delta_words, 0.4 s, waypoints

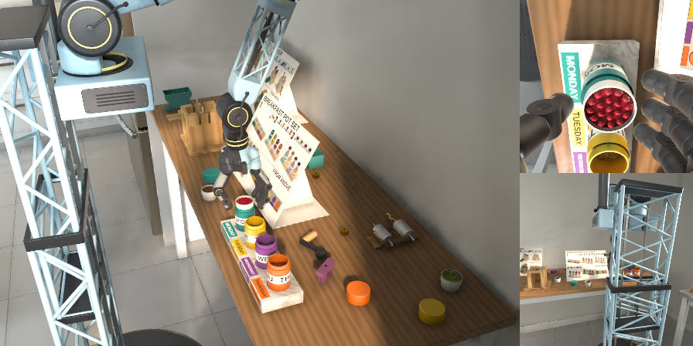R -71 841 1315, 5 100 2, 96 -5 27, 66, tips 0 -44 176, 30 41 178, 0 45 178, -30 41 178. Base. Camera 969, -1 50 87, 100 3 0

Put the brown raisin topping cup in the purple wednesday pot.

R left 4 up 27 away 15 open 1t500498500i500503500m500499500r500502500 B500500500
